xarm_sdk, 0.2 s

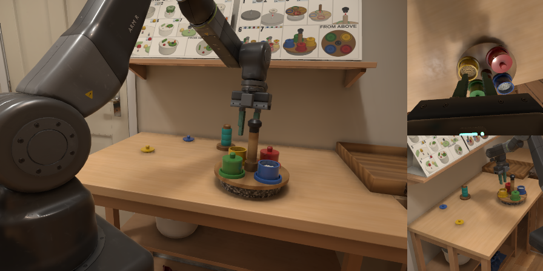R 597 -46 999, -13 -2 -99, 17 -99 0, 29. Base. Camera -36 -376 1168, 76 60 -25, 62 -78 3
arm.set_servo_cartesian([597.0, -45.9, 998.9, 179.9, 7.9, 9.6])
arm.set_gripper_position(228)
base.move(0.0, 0.0, 0.0)

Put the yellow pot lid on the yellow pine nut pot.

arm.set_servo_cartesian([587.0, 6.4, 991.8, 179.9, 8.0, 9.6])
arm.set_gripper_position(251)
